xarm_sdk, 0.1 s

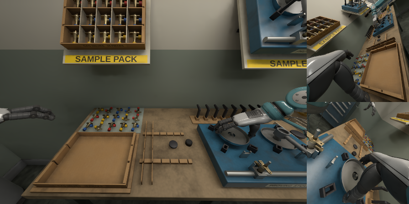R 506 -343 87, 14 0 -99, 22 98 3, 96, tips 15 -12 122, 22 112 120, 4 111 123. L 411 384 186, 18 -19 -96, -65 72 -26, 96, tips 16 36 106, 21 -130 107, 4 -130 108. Base. Head 0 33. Camera 212 0 439, 84 0 -54, 0 -100 0
right.set_servo_cartesian([506.2, -342.7, 87.4, 178.2, 7.7, 167.2])
right.set_gripper_position(850)
right.move_thumb(15.0, -12.3, 121.8)
right.move_index(21.7, 111.7, 120.1)
right.move_middle(4.4, 111.1, 122.8)
left.set_servo_cartesian([410.5, 384.4, 186.0, -164.7, 0.3, -137.8])
left.set_gripper_position(850)
left.move_thumb(15.5, 36.3, 106.0)
left.move_index(21.2, -129.7, 107.0)
left.move_middle(3.9, -130.2, 108.0)
base.move(0.0, 0.0, 0.0)
head.move(0.0, 32.7)

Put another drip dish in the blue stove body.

right.set_servo_cartesian([505.6, -342.7, 80.9, 178.2, 7.7, 167.2])
right.set_gripper_position(831)
right.move_thumb(14.5, -2.2, 123.8)
right.move_index(20.4, 105.1, 122.2)
right.move_middle(4.8, 103.4, 124.1)
left.set_servo_cartesian([410.2, 384.3, 186.3, -164.7, 0.3, -137.8])
left.move_thumb(15.0, 36.4, 106.6)
left.move_index(21.1, -129.4, 107.1)
left.move_middle(4.0, -130.4, 107.7)
base.move(-0.1, -0.2, 0.0)
head.move(-0.1, 32.8)
